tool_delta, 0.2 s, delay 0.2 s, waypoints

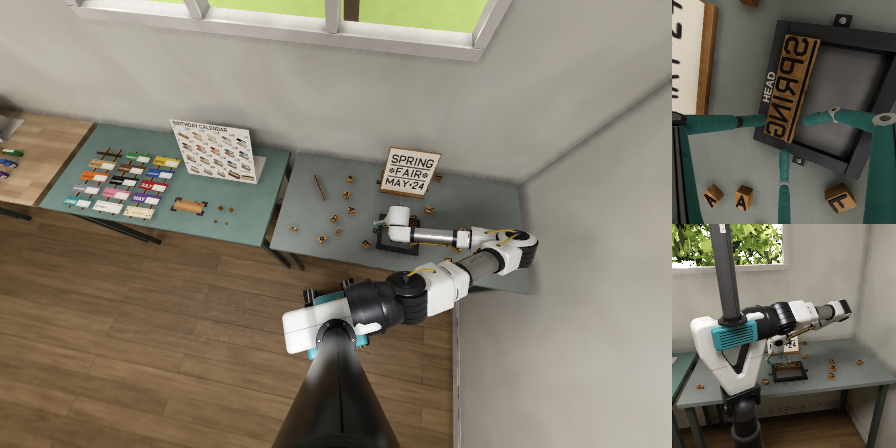R 276 1074 424, 13 95 27, -43 30 -85, 57, tips 0 -35 180, 30 18 179, -30 18 179. Base. Camera 1123, -1 93 36, 100 1 0

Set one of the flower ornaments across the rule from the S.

R379548486489523584499t500500500i500500500m500500500 B500500500
